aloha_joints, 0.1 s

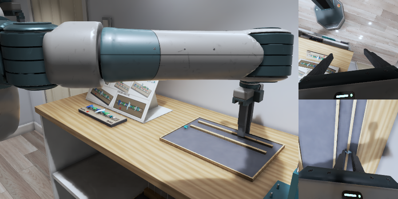R joints 88 69 -100 76 -88 78 -58, 587 -624 33, 0 0 -100, 91 -42 0, 26. L joints 114 54 -90 115 -69 101 -116, 503 284 303, 0 0 -100, 0 100 0, 128. Torso joints 707. Base. Camera -302 -592 456, 88 32 -34, 34 -94 -1
[1.992, 0.938, -1.573, 2.012, -1.198, 1.765, -2.031, 1.00, 1.541, 1.210, -1.751, 1.332, -1.535, 1.362, -1.013, 0.21, 0.707, 0.000, 0.000, 0.000]

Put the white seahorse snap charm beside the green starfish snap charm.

[1.992, 0.938, -1.573, 2.012, -1.198, 1.765, -2.031, 1.00, 1.553, 1.214, -1.747, 1.337, -1.536, 1.378, -1.012, 0.00, 0.707, 0.000, 0.000, 0.000]
